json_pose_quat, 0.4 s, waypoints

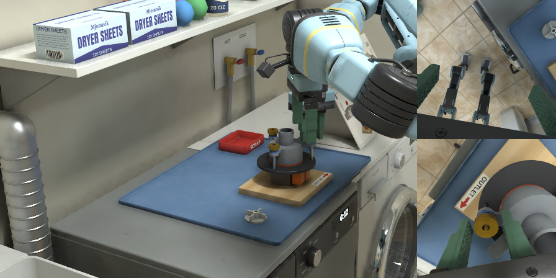R 332 -369 153, 0 0 -100, 97 25 0, 37. L 432 -20 306, 0 0 -100, 0 -100 0, 110. Base. Camera 735 1301 794, -8 -93 -35, -99 10 -5
{"right": {"position": [0.332, -0.369, 0.153], "rotation": [0.001, 0.614, 0.790, -0.001], "gripper": 0.037}, "left": {"position": [0.432, -0.020, 0.306], "rotation": [0.000, -1.000, 0.000, 0.000], "gripper": 0.110}, "base": [0.000, 0.000, 0.000]}

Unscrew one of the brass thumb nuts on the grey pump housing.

{"right": {"rotation": [0.001, 0.883, 0.470, -0.001]}}
